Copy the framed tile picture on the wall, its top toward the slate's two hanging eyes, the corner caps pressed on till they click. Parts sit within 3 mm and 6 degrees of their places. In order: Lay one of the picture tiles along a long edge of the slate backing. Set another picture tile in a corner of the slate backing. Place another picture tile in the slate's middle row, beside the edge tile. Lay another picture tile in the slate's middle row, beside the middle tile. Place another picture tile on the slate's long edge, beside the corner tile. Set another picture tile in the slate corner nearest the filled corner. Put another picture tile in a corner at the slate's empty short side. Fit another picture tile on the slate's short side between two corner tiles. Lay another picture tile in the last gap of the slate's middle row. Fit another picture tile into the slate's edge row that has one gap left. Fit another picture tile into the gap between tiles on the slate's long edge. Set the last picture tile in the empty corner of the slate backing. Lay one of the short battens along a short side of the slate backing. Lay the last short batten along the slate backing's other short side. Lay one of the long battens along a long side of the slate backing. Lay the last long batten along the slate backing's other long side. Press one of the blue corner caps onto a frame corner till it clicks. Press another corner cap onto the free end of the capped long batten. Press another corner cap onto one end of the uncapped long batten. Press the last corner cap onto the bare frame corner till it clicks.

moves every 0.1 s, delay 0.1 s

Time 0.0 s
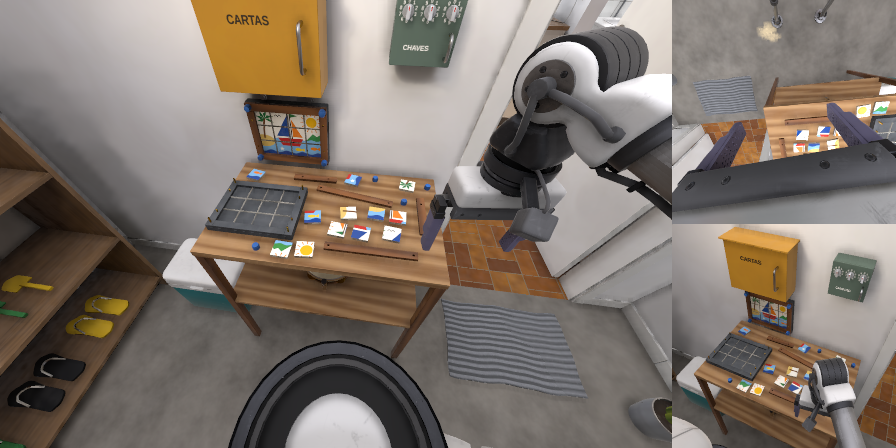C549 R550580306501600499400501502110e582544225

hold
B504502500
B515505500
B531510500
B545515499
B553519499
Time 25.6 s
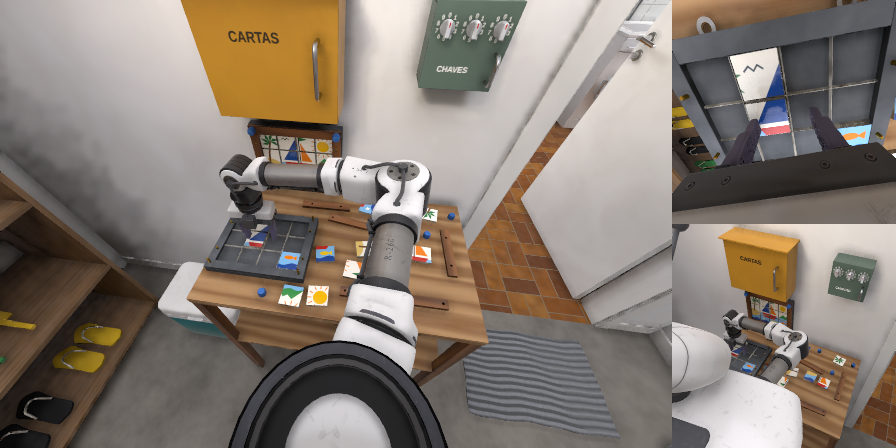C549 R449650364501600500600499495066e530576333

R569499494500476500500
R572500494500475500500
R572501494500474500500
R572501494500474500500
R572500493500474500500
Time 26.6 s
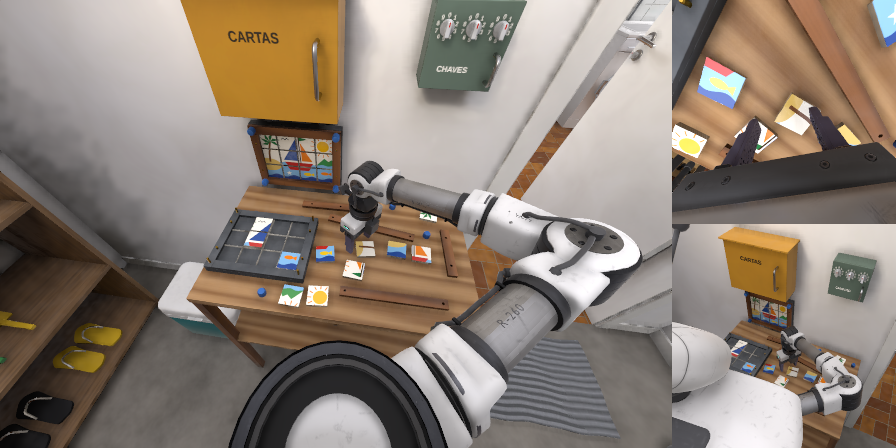C549 R520649358500600500567500575066e578570294

R571500494500475500500
R568500494500476500500
R560501495500478499500
R551502496500481499500
R537504497500486500500
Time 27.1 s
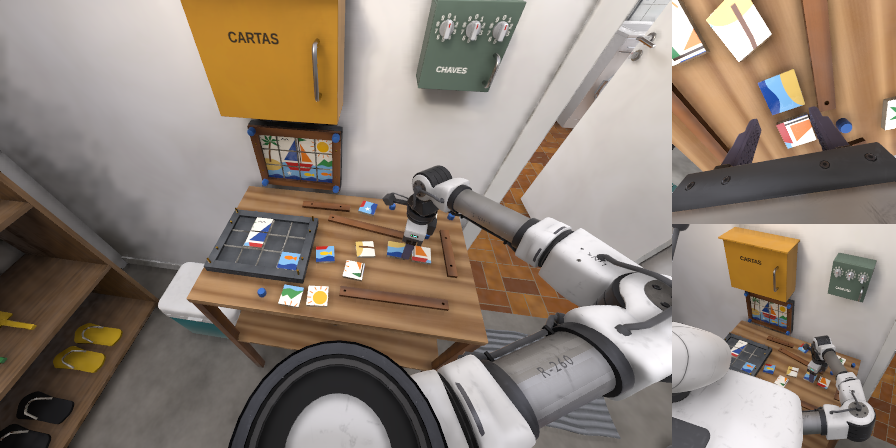C549 R554650355500600500531500595066e587571274

R524505498500491500500
R512503499
R505501500500498499500
hold
R500500500
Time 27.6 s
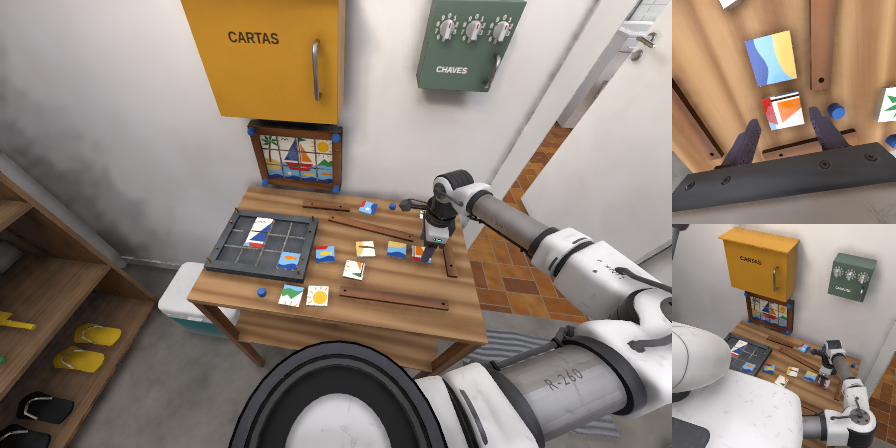C549 R563651354500600499519501598066e589572269

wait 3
R500505500
R500511500
R500514500500499499500
R500513500
R500510500
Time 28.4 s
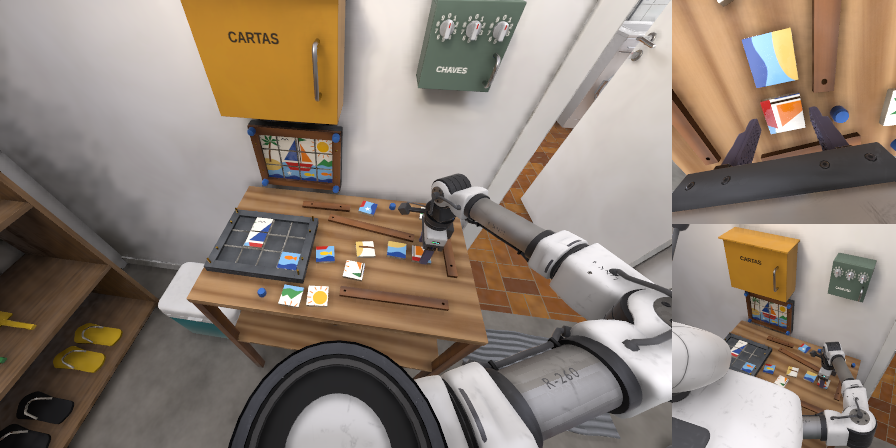C549 R563655354501600499519500598066e589573270

R500507500
hold
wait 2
R500500500500500500460
R500500500500500500460
R500500500500500500460
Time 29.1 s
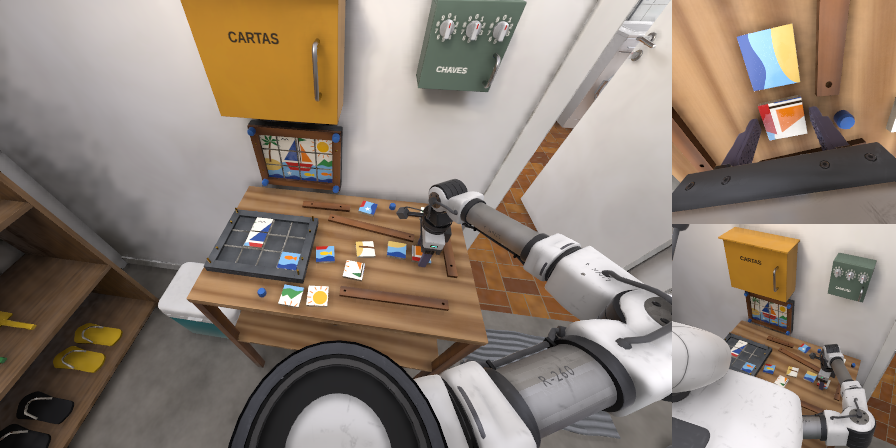C549 R563658354501600500518500598066e589575270

hold
R500500500500500500460
R500500500500500500490
R500498500500500500490
R499494500500500500490
R492489501
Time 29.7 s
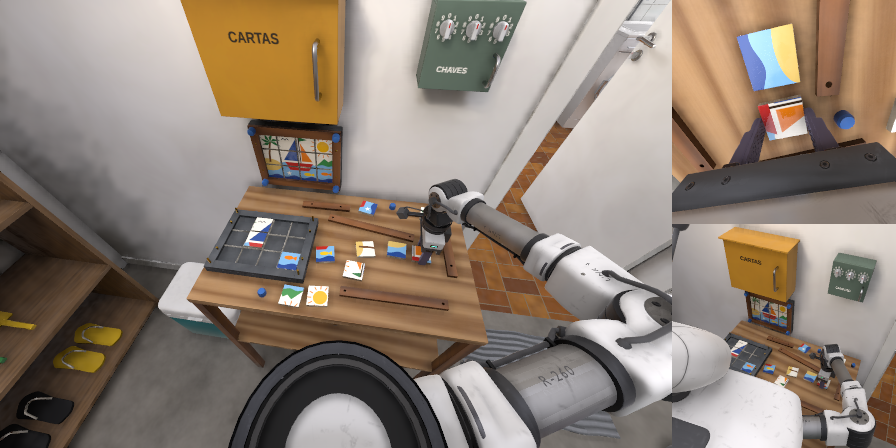C549 R563657354501600499518500598053e589575270

R480484502
R463481503
R446481504
R435485505500499500500
R429490506
